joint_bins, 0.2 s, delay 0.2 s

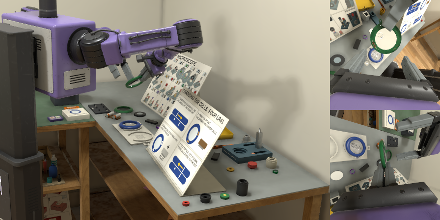R joints 110 48 59 113 120 39 -147, 473 -39 229, 6 70 -71, 6 71 71, 8. L joints 93 54 77 113 108 54 -42, 444 51 220, -6 -71 -70, -93 -22 30, 94. Torso joints 789. Base. Camera -912 -1469 742, 69 65 -31, 69 -72 4

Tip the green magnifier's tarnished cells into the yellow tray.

136 133 119 119 110 134 126 0 128 130 128 129 128 128 127 255 128 128 128 128
